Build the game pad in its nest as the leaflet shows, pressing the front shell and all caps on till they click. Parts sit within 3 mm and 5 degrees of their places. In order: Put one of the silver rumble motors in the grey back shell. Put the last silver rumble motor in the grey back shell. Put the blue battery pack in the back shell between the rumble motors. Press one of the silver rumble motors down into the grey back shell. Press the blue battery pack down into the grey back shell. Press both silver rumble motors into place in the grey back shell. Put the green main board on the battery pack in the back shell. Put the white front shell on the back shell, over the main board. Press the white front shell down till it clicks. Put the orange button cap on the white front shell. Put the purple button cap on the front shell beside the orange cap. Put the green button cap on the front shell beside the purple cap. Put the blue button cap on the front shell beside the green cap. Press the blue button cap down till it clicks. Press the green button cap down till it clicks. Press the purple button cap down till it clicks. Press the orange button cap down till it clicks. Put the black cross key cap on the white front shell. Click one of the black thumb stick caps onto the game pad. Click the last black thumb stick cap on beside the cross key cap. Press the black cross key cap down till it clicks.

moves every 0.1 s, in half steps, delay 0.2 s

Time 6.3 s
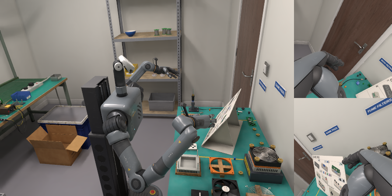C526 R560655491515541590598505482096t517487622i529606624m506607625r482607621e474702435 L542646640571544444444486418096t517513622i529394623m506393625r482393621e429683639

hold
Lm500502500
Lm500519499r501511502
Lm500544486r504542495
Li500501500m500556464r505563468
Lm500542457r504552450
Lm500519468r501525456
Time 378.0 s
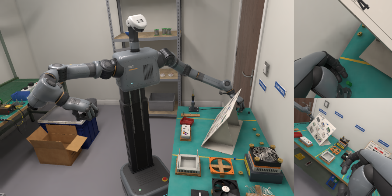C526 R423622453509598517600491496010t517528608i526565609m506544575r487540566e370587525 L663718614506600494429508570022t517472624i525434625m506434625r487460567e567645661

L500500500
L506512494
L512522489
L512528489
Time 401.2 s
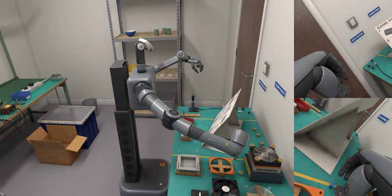C526 R608715486504600508546491589022t517527623i525566625m506566624r487540567e521655492 L605662700534590474418542538013t517468624i525438625m506438625r487460567e492668731

R501518502
hold
hold
hold
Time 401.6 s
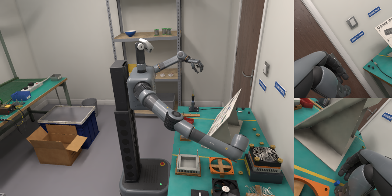C526 R609720487504600508544491589022t517527623i525566625m506566624r487540567e523658494 L605662700534590474418542538013t517468624i525438625m506438625r487460567e492668731

R500500500
R502506504
R504518507
R505528509
R504528507
R500524504
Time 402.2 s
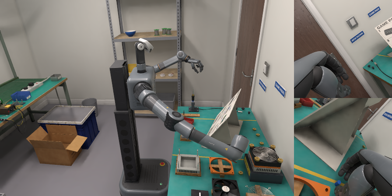C526 R609724488504600508544491589022t517527623i525566625m506566624r487540567e524659495 L605662700534590474418542538013t517468624i525438625m506438625r487460567e492668731

R500518500
R500512500
hold
Rt499500501
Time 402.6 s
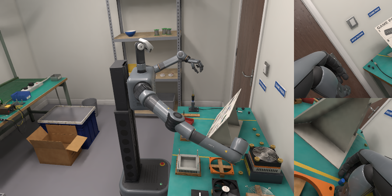C526 R609727488504600508544491589022t517527623i525566625m506566624r487540567e525661496 L605662700534590473418543538013t517468624i525438625m506438625r487460567e492668731

hold
hold
R497502499t500504500i500496500m500496500
R497496499t500505500
Rt500505500i500495500m500495500
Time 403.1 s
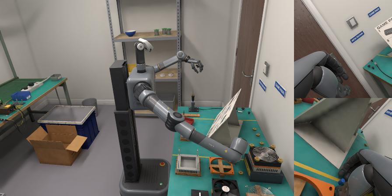C526 R609726488504600507544492589019t517529624i525564625m506564624r487540567e525661496 L605662700534590474418542538013t517468624i525438625m506438625r487460567e492668731

Rt500505500i500495500m500495500
Rt500504500i500495500m500495500
Rt500505500i500495500m500495500
R499500498t500505500i500495500m500495500
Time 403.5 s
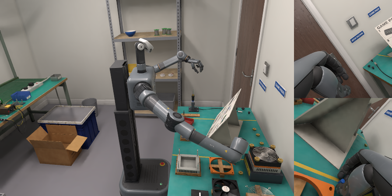C526 R609726488504600508544491589008t517534624i525559625m506559624r487540567e524661496 L605662700534590474418542538013t517468624i525438625m506438625r487460567e492668731

Rt500505500i500495500m500495500
Rt500501500i500498500m500499500
Rt500505498i500498499m500498498r500500499
Rt501509496i500497498m500496497r500500497
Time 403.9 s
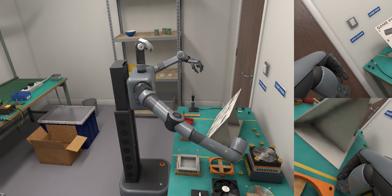C526 R609726488504600508544491589002t517537624i524555625m506556626r487540567e524660495 L605662700534590474418542538013t517468624i525438625m506438625r487460567e492668731

Rt501510496
Rt501507498r500500497
R501496502r500500497
R500480500t500505498r500500497
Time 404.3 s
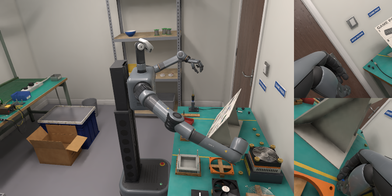C526 R609726488504600508544491589001t517538623i524555624m506556624r487540563e524661495 L605662700534590474418542538013t517468624i525438625m506438625r487460567e492668731

R500462500t500506498r500500497
R500458500
R498464501r500500497
R499478498
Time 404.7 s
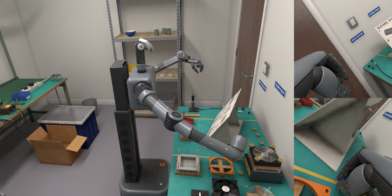C526 R609720488504600508544491589001t517538623i524555624m506556624r487540560e522657493 L605662700534590474418542538013t517468624i525438625m506438625r487460567e492668731

R500492500
Rr500501499
hold
R496500502
R487490509500498500500r500502499
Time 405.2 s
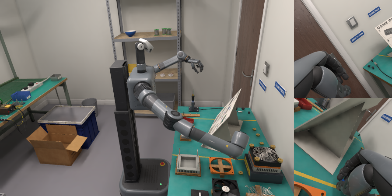C526 R609717488504600508544491589001t517538623i524555624m506556624r487541558e522656493 L605662700534590474418542538013t517468624i525438625m506438625r487460567e492668731

R471478518
R449468519500496500500
R426462515500492500500
R411464501502492499500
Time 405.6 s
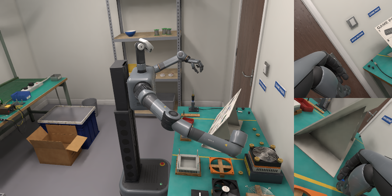C526 R603713491504600507543492590001t517538623i524555624m506556624r486543557e513652487 L605662700534590474418542538013t517468624i525438625m506438625r487460567e492668731

R404470487503492501500t500508498m500495498
R399478483503490501500i500496499
R400482493501488502500t500509497
R409486525501488502500m500494497
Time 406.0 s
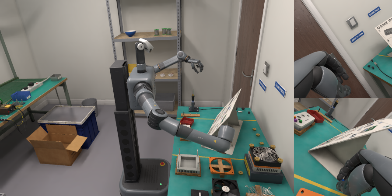C526 R584706490504600508537491593001t517538623i524555624m506556625r486543557e495642481 L605662700534590473418542538013t517468624i525438625m506438625r487460567e492668731

R423488559503488501500t501509497
R441494583503490501500
R458496594500492500500
R473500600500492500500t500507498i500497499m500495498
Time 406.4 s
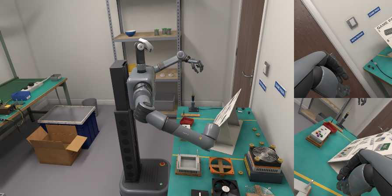C526 R568704498503600508530491595000t517539623i524554624m506556624r486543557e482628481 L605662699534590474418542538013t517468624i525438625m506438625r487460567e492668731

R478502601501492502500t500508498
R478504601501494502500t500507498
R476504602502494499500t501508497
R474506601502494499500t501509497i500496498m500494497
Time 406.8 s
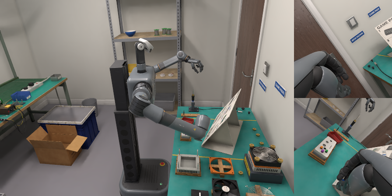C526 R562704520502600508524492597001t517538623i524555624m506556625r486543557e480624482 L605662700534590474418542538013t517468624i525438625m506438625r487460567e492668731

R471510596500494500500
R468514584
R469516567502496499500
R473516547
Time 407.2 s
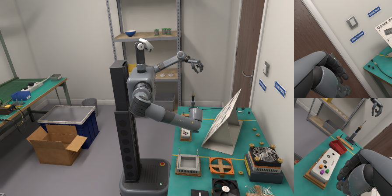C526 R557706541502600508520492598000t517539623i524554624m506556624r486543557e481626481 L605662700534590474418542538013t517468624i525438625m506438625r487460567e492668731

R481512528t500505498i500498499m500496498
R490508515
hold
R500500500
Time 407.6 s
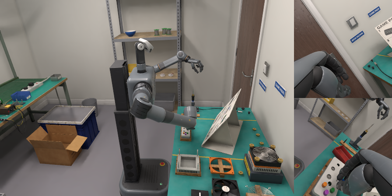C526 R552709550502600508519491598001t517538623i524555624m506556624r486543557e481628481 L605662700534590474418542538013t517468624i525438625m506438625r487460567e492668731

hold
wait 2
R497502499494500501500
R494504501486500503500
R492506502481500503500
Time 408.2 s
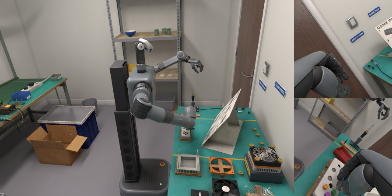C526 R551709550502600508519492598001t517538623i524555624m506556624r486543557e481628481 L605662700534590474418542538013t517468624i525438625m506438625r487460567e492668731

R492506502480500504500
R492506502480500504500
R492506502480500504500
R495510503481500503500
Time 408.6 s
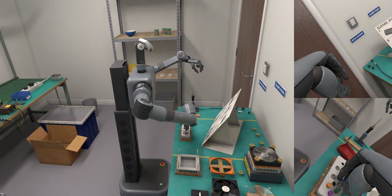C526 R549710550499600493519507598001t517538623i524555624m506556624r486543557e484630481 L605662700534590474418542538013t517468624i525438625m506438625r487460567e492668731

R499514503485500502500
R501514502489500501500
R500512500492500502500
hold
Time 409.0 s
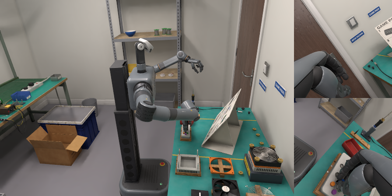C526 R549713550497598482519518597001t517538623i524555624m506556624r486543557e488634480 L605662700534590474418542538013t517468624i525438625m506438625r487460567e492668731

R500502500
hold
hold
R498502501
R497504504
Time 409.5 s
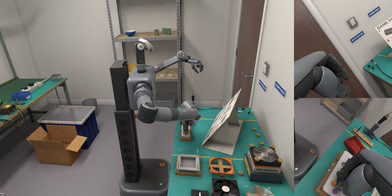C526 R549714550496598480519521596001t517538623i524555624m506556624r486543557e489635480 L605662700534590474418542538013t517468624i525438625m506438625r487460567e492668731

R497506504
R498508501
hold
hold
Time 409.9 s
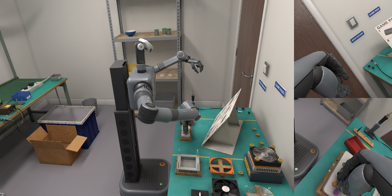C526 R548715551496598480519521596001t517538623i524555624m506556624r486543557e489635480 L605662700534590474418542538013t517468624i525438625m506438625r487460567e492668731

Rt500507498i500498500m500495498
Rt500508498
Rt501509497i500497499m500494497
R501502502e505498502
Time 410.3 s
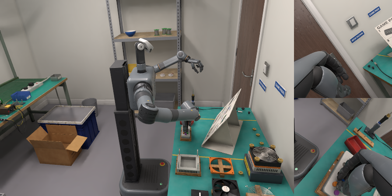C526 R548715551496598480519521596001t517538623i524555624m506556624r486543557e489635480 L605662700534590474418542538013t517468624i525438625m506438625r487460567e492668731

Re508494502
R502502504
R500502504
Rt500507498
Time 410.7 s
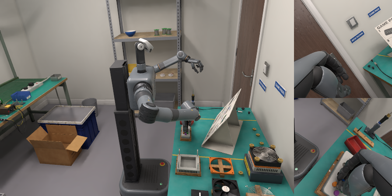C526 R549715551496598480519521596000t517538623i524554624m506556624r486543557e490635480 L605662700534590474418542538013t517468624i525438625m506438625r487460567e492668731

Rt500505499i500499500m500495498
hold
R500500500
Ri500498499
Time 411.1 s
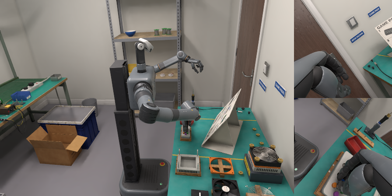C526 R549716551496598480519521596001t517538623i524555624m506556624r486543557e490635480 L605662700534590474418542538013t517468624i525438625m506438625r487460567e492668731

R502500504
R501500506502500499500t501507498
R498500501515500498500
R495500496529500495500t500506498i500499500
